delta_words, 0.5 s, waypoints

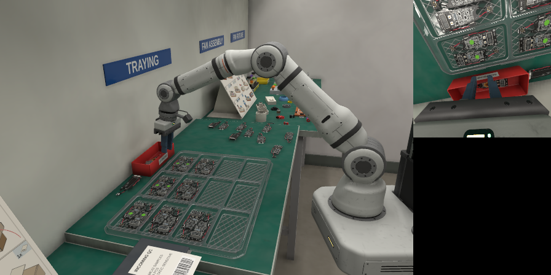R -168 466 1131, -12 99 6, -45 0 -89, 25. Base. Camera 1410, -1 35 94, 100 3 0

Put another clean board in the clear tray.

R right 122 away 64 tipnear 2 cw 45 tipright 2 B500500500
